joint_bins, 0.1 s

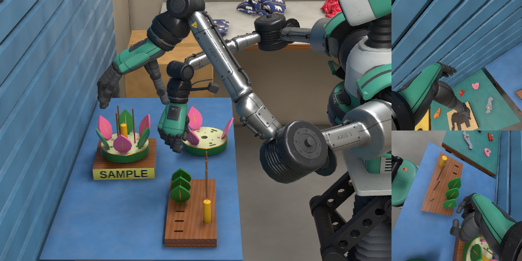R joints 81 50 -88 90 89 -69 -32, 493 -209 948, -10 -36 -93, 30 88 -37, 8, tips 17 31 106, 18 64 108, 6 43 74, -10 40 66, -22 39 60. L joints 91 41 -44 86 60 -104 29, 556 246 1306, 1 0 -100, -100 0 -1, 96, tips 15 12 123, 21 -106 124, 4 -106 125, -13 -107 122, -28 -104 102. Torso joints 334. Base. Camera 396 1381 1831, 3 -88 -47, -100 -3 -1

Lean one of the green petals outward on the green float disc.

130 112 124 122 127 129 128 20 128 128 128 128 128 128 128 128 128 128 128 128 128 128 128 128 128 128 128 128 128 128 255 128 128 128 128 128 128 128 128 128 128 128 128 128 128 128 129 128 128 128
